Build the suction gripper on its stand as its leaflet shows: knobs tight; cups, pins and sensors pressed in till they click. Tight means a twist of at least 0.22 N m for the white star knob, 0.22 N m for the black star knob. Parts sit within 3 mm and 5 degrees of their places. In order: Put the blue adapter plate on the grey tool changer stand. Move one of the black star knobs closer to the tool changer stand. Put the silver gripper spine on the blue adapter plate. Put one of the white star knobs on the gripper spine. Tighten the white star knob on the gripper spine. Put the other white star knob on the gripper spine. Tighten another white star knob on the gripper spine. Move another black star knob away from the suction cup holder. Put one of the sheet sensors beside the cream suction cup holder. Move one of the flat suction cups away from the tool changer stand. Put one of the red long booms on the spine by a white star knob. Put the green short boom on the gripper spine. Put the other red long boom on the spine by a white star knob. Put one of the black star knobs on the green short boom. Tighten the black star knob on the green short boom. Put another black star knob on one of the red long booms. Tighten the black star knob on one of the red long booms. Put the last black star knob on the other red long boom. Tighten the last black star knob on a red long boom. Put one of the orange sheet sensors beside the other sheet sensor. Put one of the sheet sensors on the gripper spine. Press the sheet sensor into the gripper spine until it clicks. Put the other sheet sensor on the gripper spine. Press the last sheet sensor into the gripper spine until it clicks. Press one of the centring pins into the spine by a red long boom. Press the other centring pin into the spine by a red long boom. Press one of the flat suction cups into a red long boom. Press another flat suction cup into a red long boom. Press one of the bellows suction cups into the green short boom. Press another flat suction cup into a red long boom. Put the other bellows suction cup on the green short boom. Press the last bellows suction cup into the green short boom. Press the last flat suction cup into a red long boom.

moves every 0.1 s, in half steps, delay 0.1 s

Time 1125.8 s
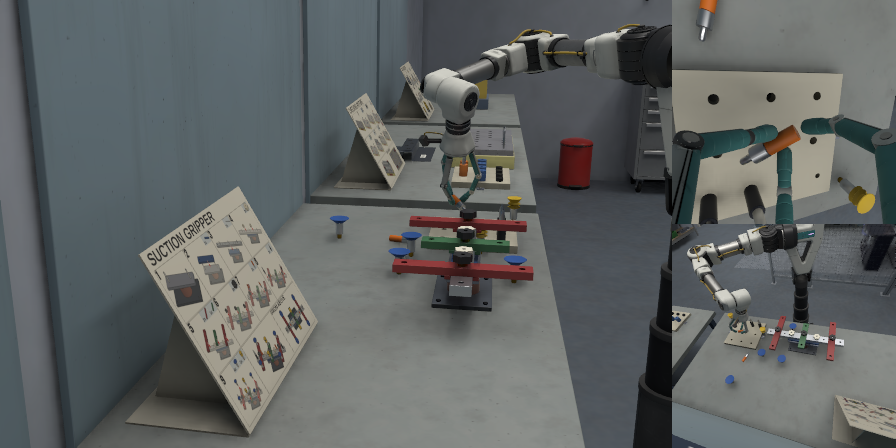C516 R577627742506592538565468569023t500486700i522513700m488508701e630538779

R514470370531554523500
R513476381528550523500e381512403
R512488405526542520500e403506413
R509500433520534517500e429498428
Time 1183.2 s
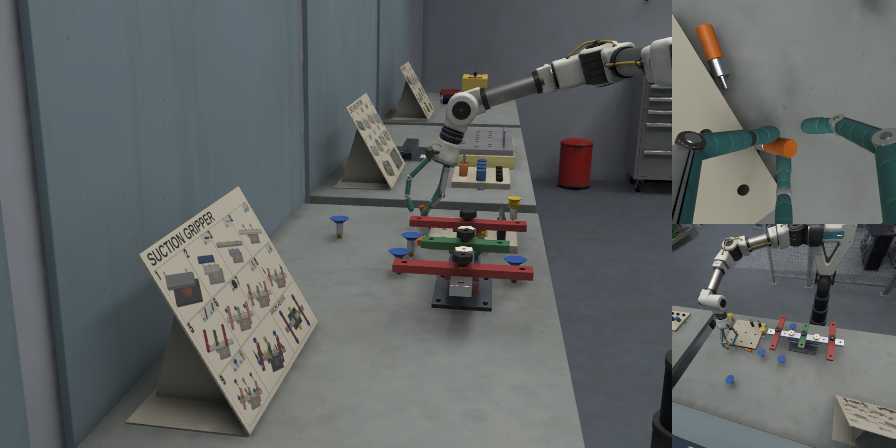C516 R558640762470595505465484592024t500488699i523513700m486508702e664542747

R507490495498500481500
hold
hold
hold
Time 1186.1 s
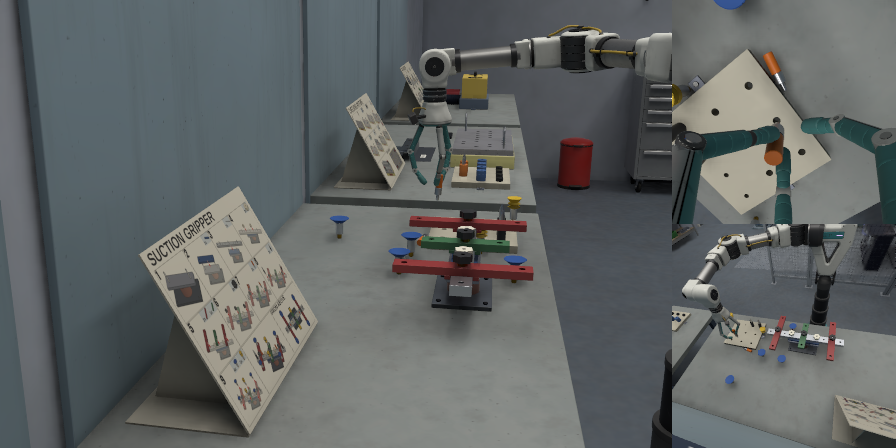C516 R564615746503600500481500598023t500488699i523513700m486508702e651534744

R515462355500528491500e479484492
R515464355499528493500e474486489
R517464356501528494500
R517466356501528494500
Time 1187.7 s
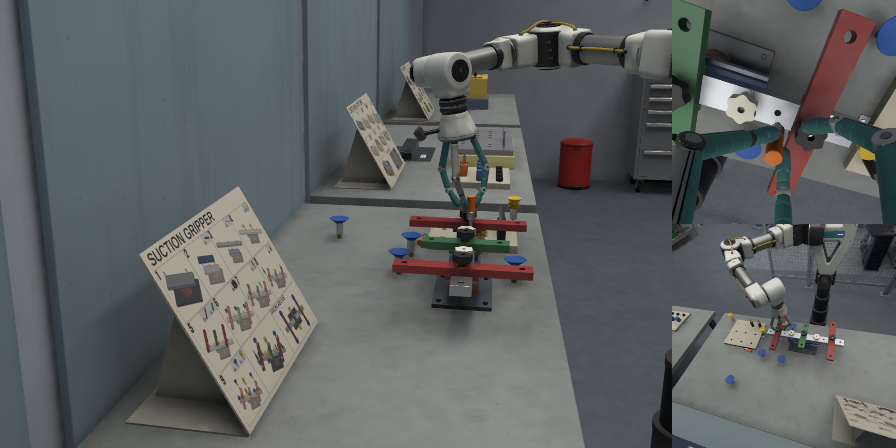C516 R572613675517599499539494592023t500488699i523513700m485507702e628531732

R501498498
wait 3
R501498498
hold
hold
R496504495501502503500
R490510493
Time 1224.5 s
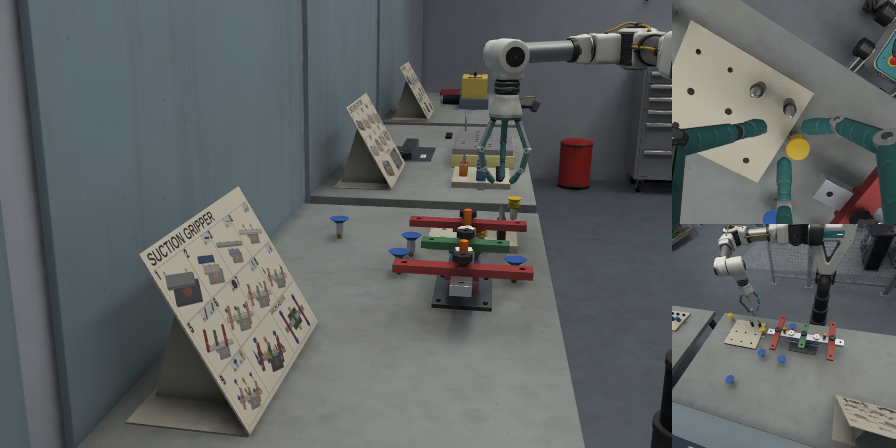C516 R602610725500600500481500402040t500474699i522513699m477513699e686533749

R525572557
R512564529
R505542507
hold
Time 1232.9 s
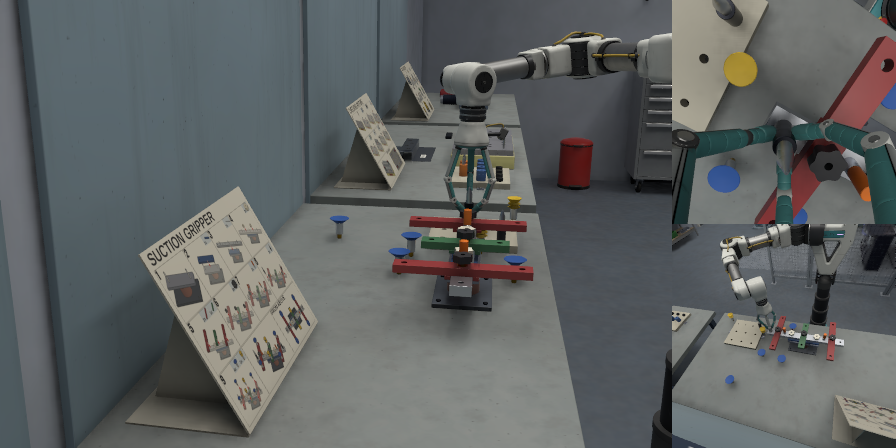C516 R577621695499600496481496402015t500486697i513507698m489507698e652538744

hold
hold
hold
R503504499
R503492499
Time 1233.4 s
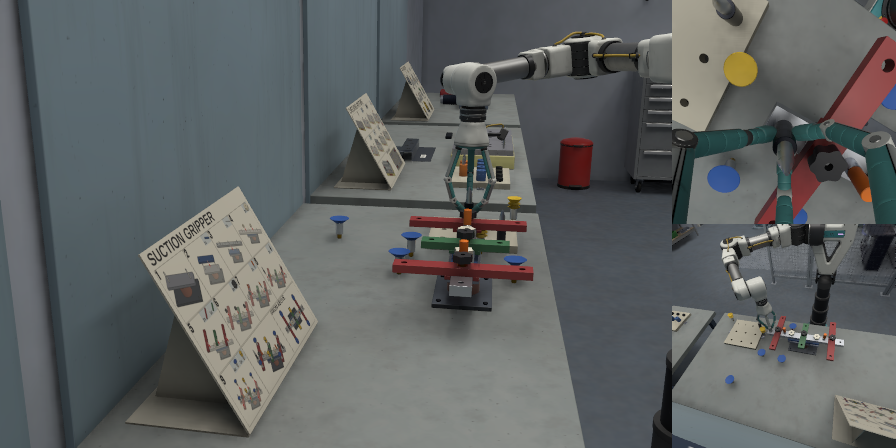C516 R577621695499600496481496402015t500486697i512508698m489507698e652539744

R504492497
R504492497
hold
hold
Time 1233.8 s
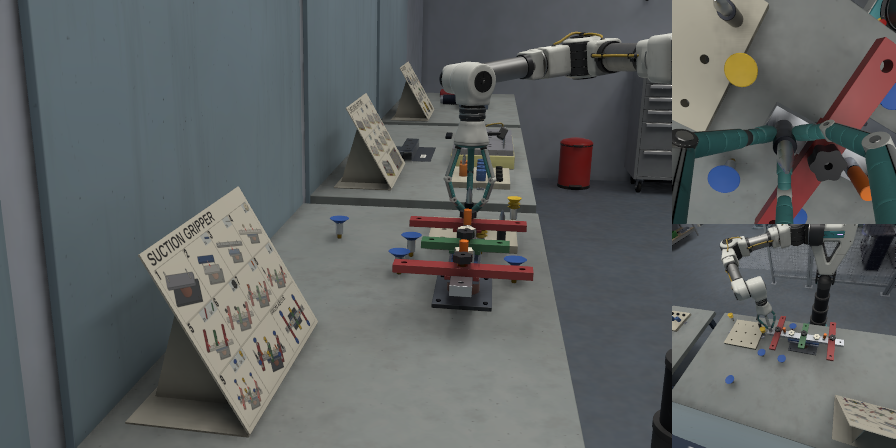C516 R577621695499600496481496402015t500486697i512508698m489507698e653538744

Rt500519493i474484488m526485487
Rt500507498i491494497m509495497
R502492496t500499500i501500500m499500500
Rt500499500i501501500m499500500
Rt500498500i501501500m499501500
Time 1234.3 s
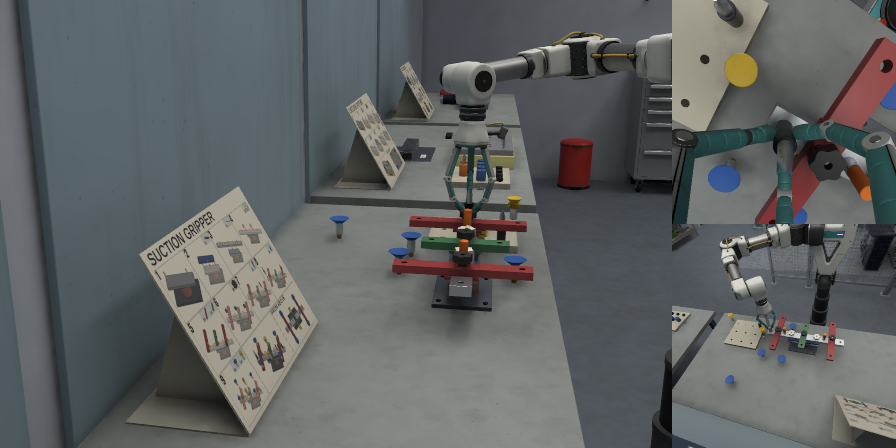C516 R577621695499600496481496402018t500485697i513508699m487508699e653538744

Rt500498500i501501500m499501500
Rt500497499i503501499m498502499
Rt500498500
Rt500497501i504502500m495503500
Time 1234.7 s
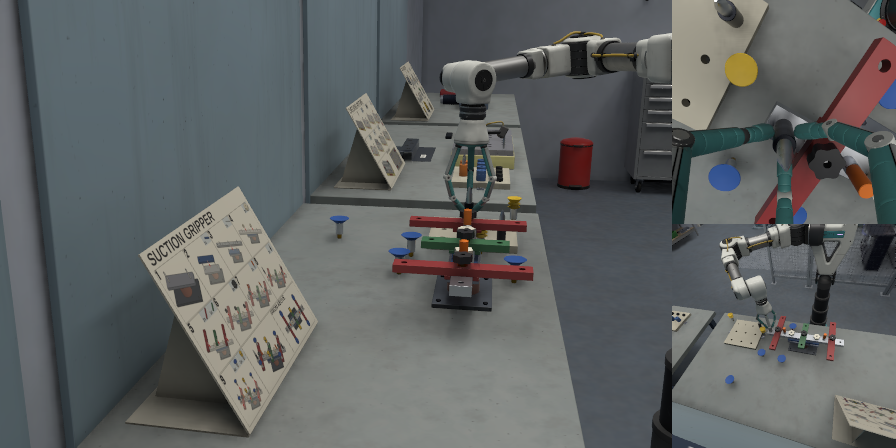C516 R577620695499600496481496402023t500482697i515510698m486509699e653538744

R503484499t500495502i505503501m493503501
R503458499t500495502
R505426507500492500500t500496501i504502501e515476505
R514402521502478501500t500497501e529468510
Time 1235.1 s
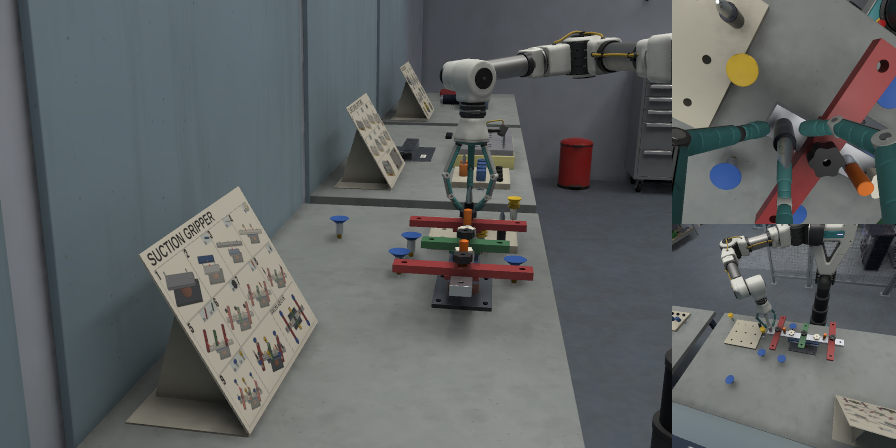C516 R577618695499600496481496402035t500477699i521512699m479512699e653538744

R527416545502456501500e546470515
R542464571504432502500
R559516586504414500500
R576548588504404500500
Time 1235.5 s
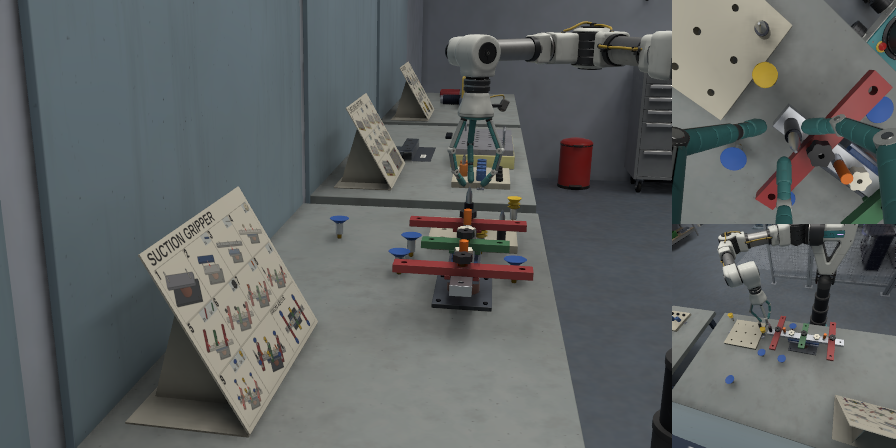C516 R580606702499600497502497400039t500474700i523513699m478513699e659533746

R589560577504402500500m499500501
R598562563503404499500
R588560547503418499500
R567554532503440499500
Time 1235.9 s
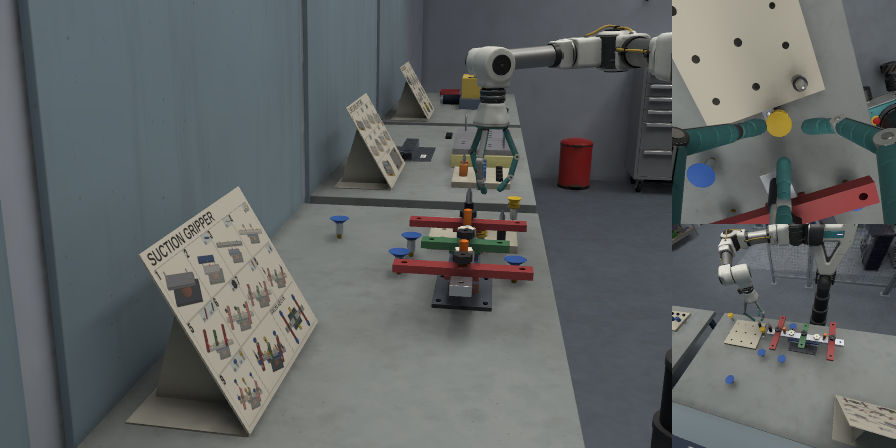C516 R594615716500600499554499416040t500474700i523513699m477513700e676535749

R541540516502462501500
R521522506
R509508500
hold
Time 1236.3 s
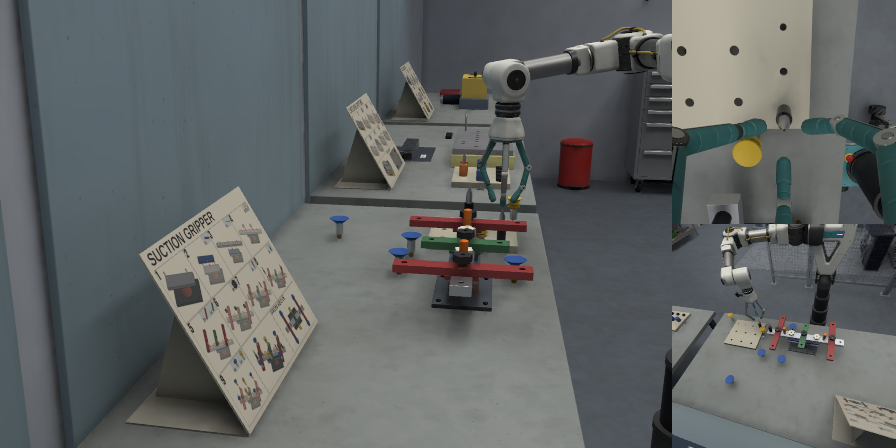C516 R602623721500600500575500434040t500474700i523513699m477513700e685536749

hold
hold
R499516497
R499536497
R499552497
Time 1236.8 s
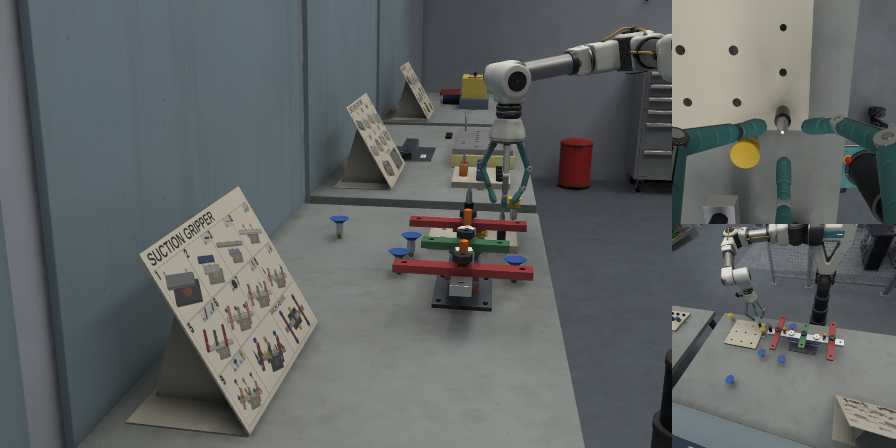C516 R602623721500600500576500435040t500474700i523513699m477513700e686536749

R499556497
R501558498
R502556496
R501552498
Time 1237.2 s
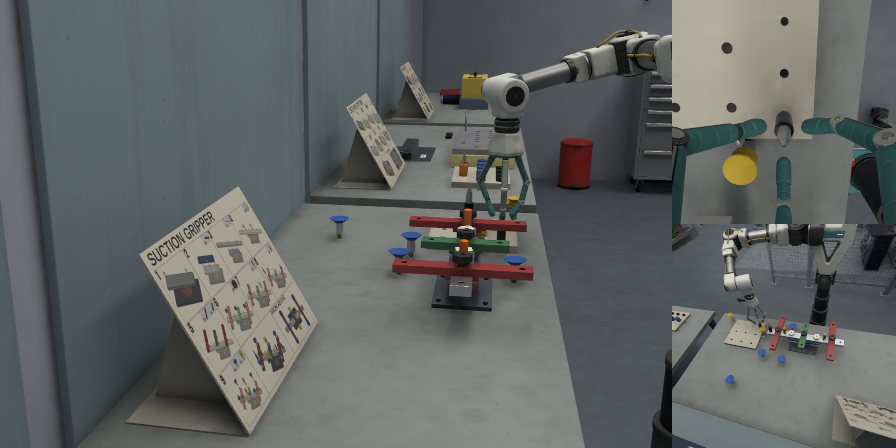C516 R602633721500600500576500435040t500474700i523513699m477513700e683537749

R501544498
R501528498
R502514496
R502502496
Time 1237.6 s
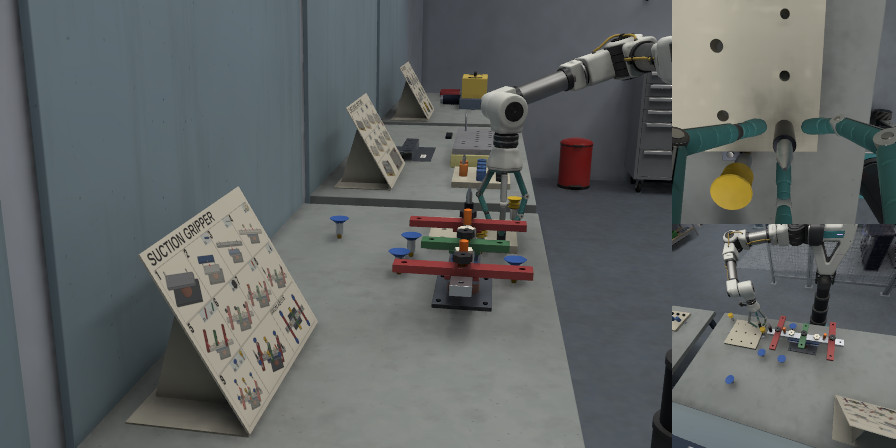C516 R602641721500600500576500435040t500474700i523513699m477513700e681539749

hold
hold
Rt500503500i498499500m503498500
Rt500509500i493496500m508496500
Rt500512500i490494500m511494500
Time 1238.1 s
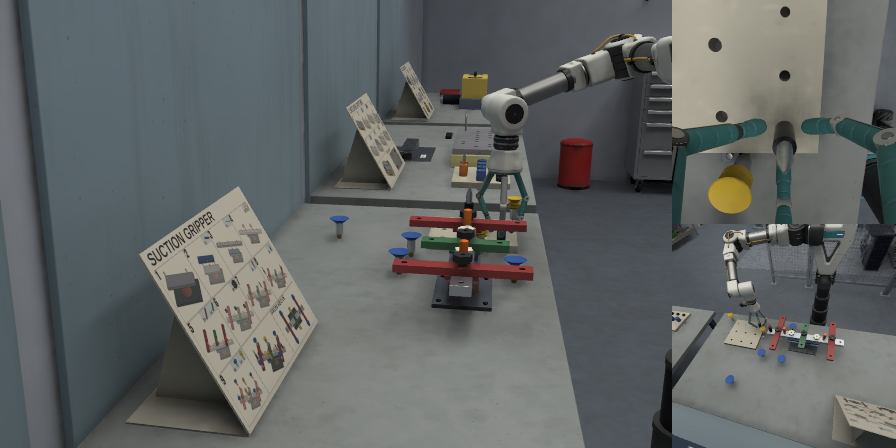C516 R602642721500600500576500435039t500474700i522513699m478512700e681539749

Rt500505500i491494501m505497500
Rt500505500i496498500m505497500
Rt500506498i495497498m507496497
Rt500515495i483491492m519489492
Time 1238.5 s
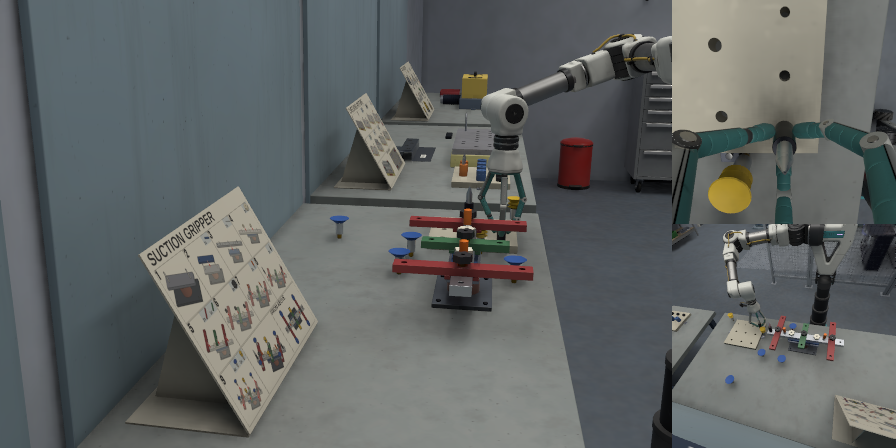C516 R602642721500600500576500435020t500484700i514508700m485508700e681539749

Rt500521492i474485488m528484487
R502496496t500520492i474485488
R502486496
R502476496i474485488m527485487
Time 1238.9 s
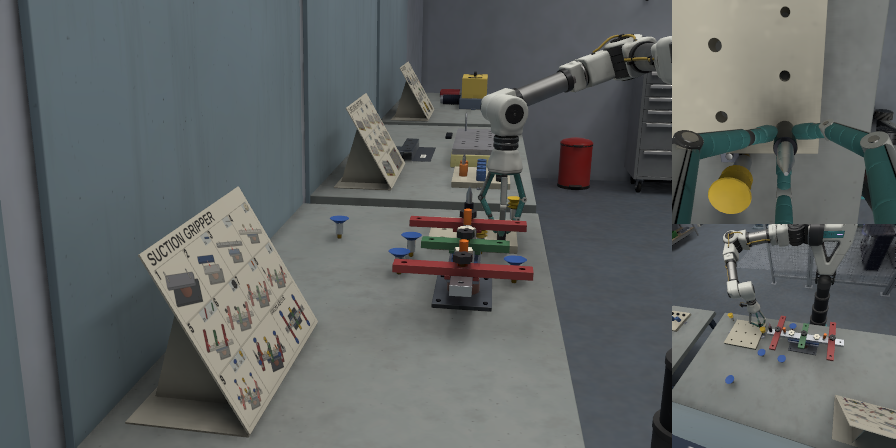C516 R602642721500600500576500435016t500487699i513508699m488507699e681539749

R501466498
R501460498
R501456498t500520492i472484487m529483486
R502458496501500498500t500523490i468482484m532481483
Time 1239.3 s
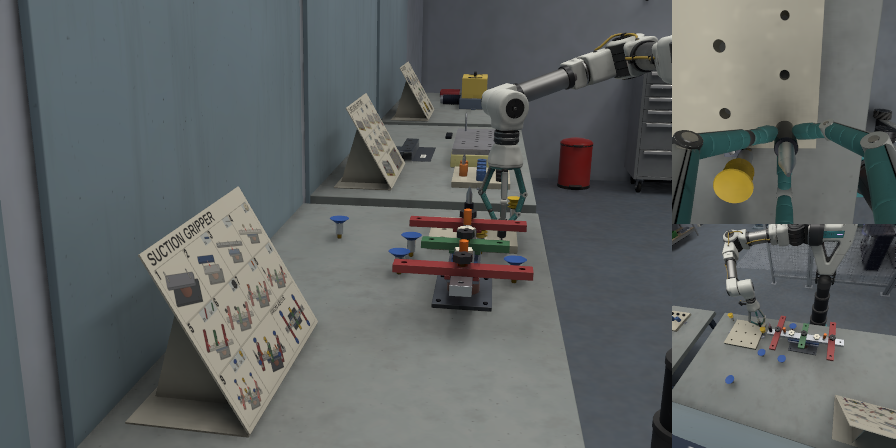C516 R602638721500600500576500435016t500487698i513508699m488508699e682538749

R502470496t500526489i465480482m536479481
Rt500527488i463479480m537478479
Rt500526489
hold
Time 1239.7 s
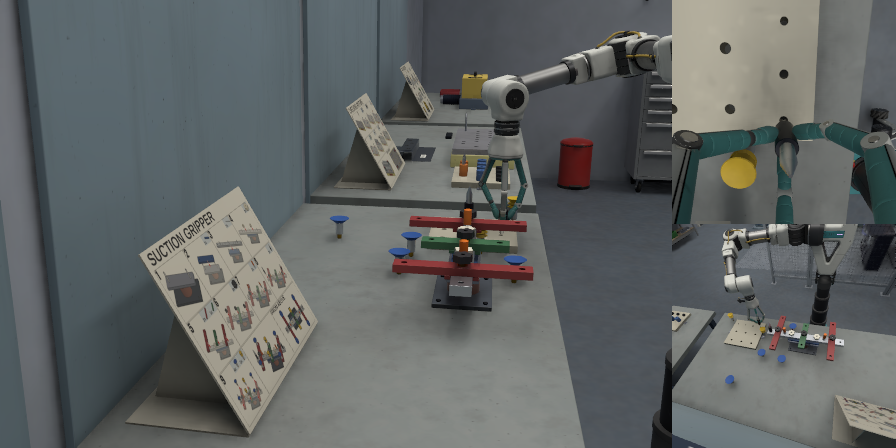C516 R602633721500600500576500435015t500488698i513508699m488508699e683537749

hold
R502468496
R502438496
R501402494
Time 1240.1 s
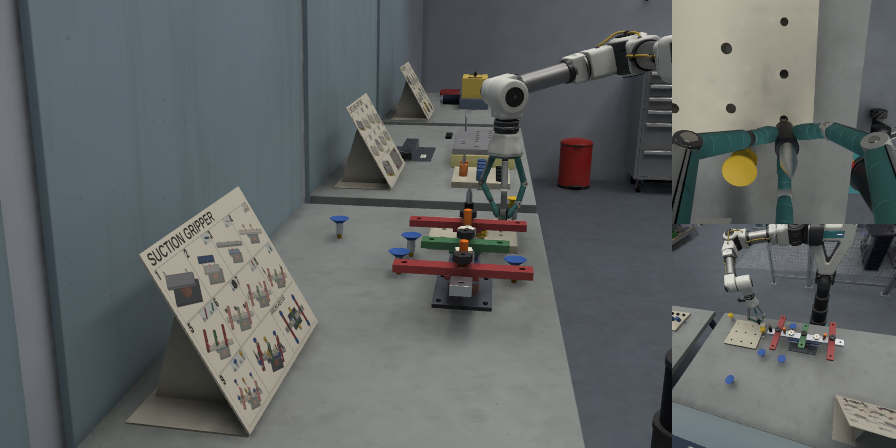C516 R602631721501600500576500435015t500488698i513508699m488508699e683537749

R499382488498500499500
R491372469i463480480m538479479
R483380444
R474404415
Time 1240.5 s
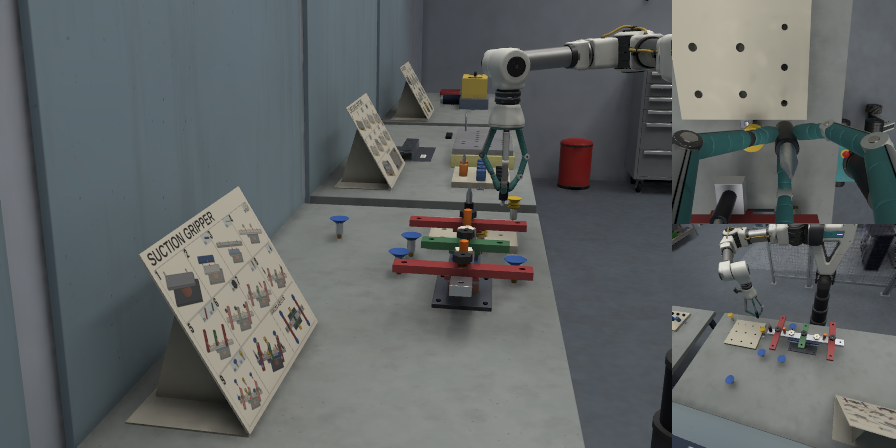C516 R601612718500600500576499435015t500488698i513508699m488508699e685535749

R465432392499500497500
R462460377
R459480369
R459490365
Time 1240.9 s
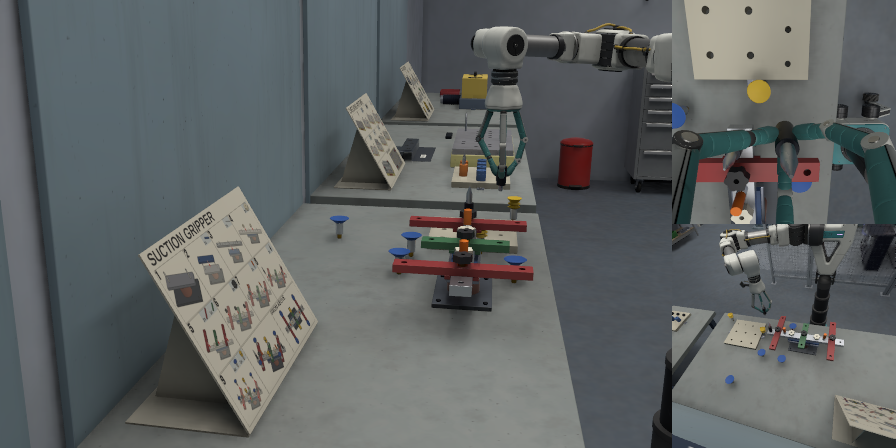C516 R595601701501600499576498435015t500488698i513508699m488508699e672534748

R459494365498500499500e386476473
R459494365
R458494366498500499500
R461496366
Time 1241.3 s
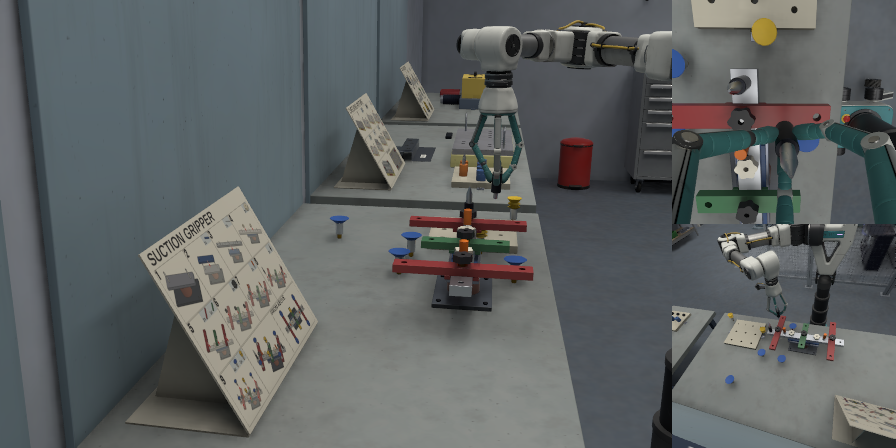C516 R588601679502600499576498435015t500488698i513508699m488508699e651532744

R459496365
R459496365t500525490i462480480m539479478
R459496365498500499500e393494428
R459496365
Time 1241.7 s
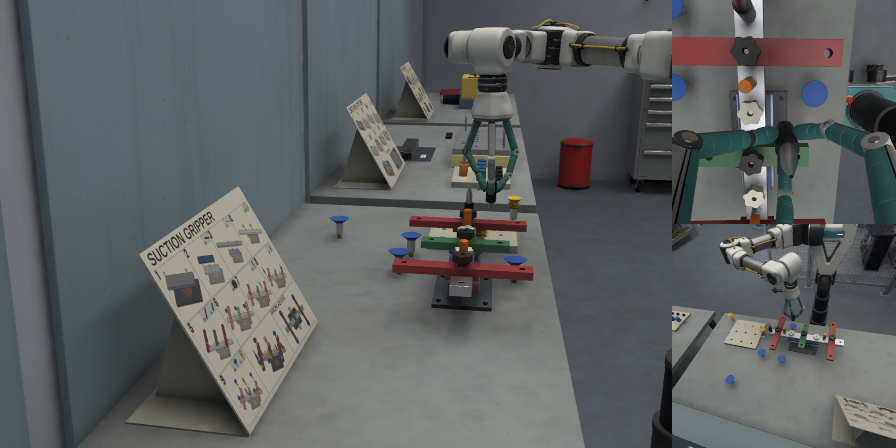C516 R581601657503600499576497435015t500488698i513508699m488508699e630532733

R459494365
R459494365497500501500
R458494366
R460496367
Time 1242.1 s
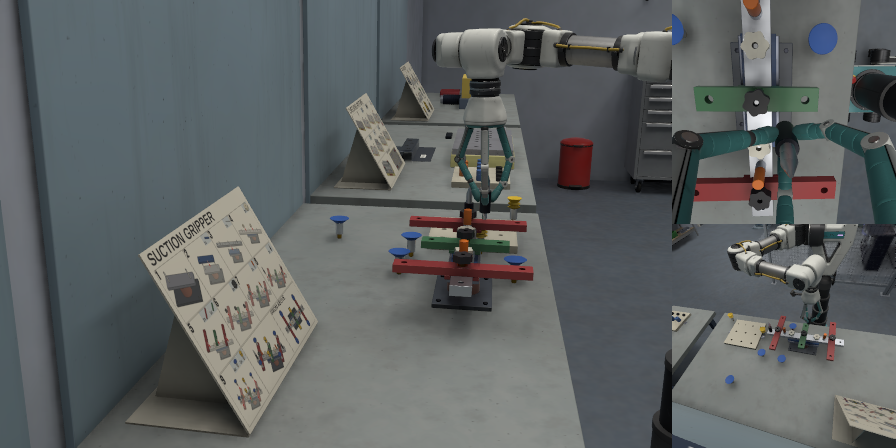C516 R574600634504600498576496435015t500488698i513508699m488508699e612531717

R458496366
R459496365498500499500
R460498367
R463508374i462481480
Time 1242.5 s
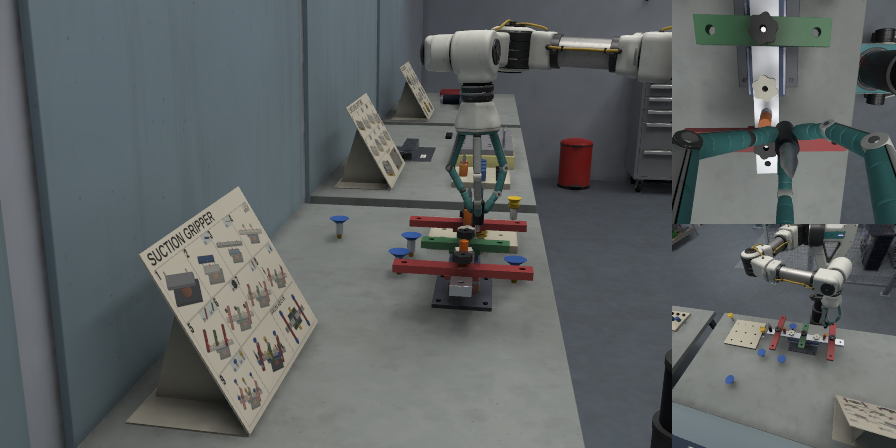C516 R566600612504600497576495435015t500488698i513508699m488508699e598531699

R467524384
R472544405
R480560429497500501500
R488564458
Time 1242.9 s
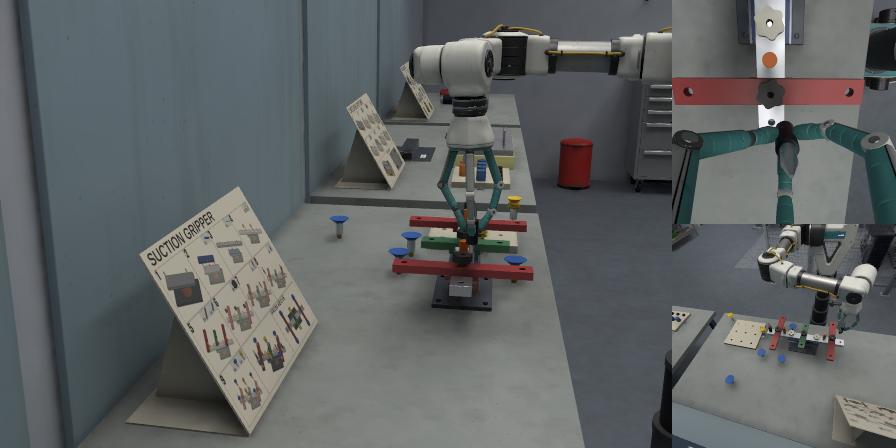C516 R560605594505600497576494435015t500488698i513508699m488508699e591533680

R495560479
R500538491
R502518496t501524491i461482480
hold
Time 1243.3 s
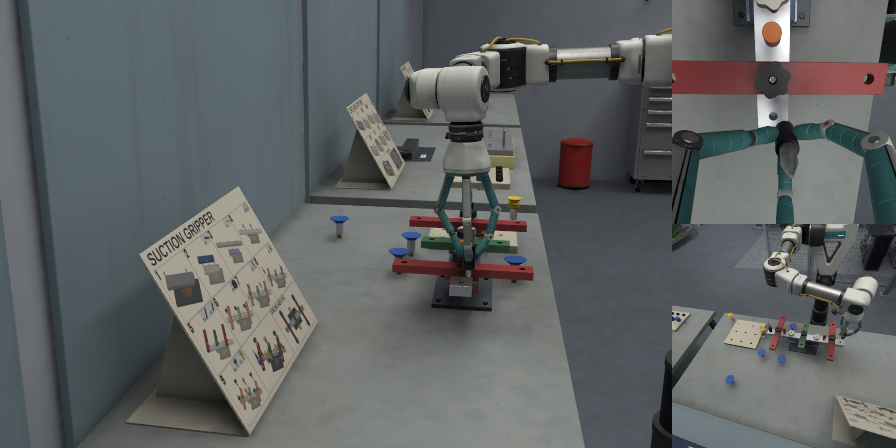C516 R559614590505600496576494435015t500488698i513508699m488508699e589538676

hold
hold
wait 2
R493502505
R482506513502500501500
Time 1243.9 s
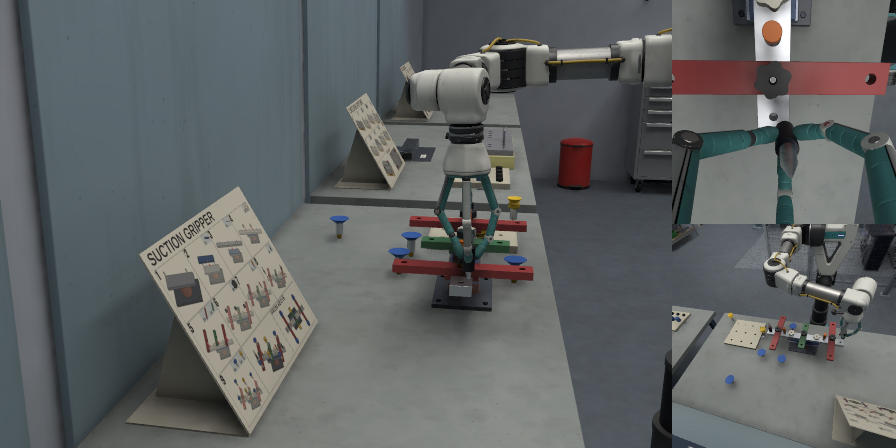C516 R559615590505600496576494435015t500488698i513509699m488508699e589539676

R482510513
R490510506t501524491m540480478
R500510500
R504508497
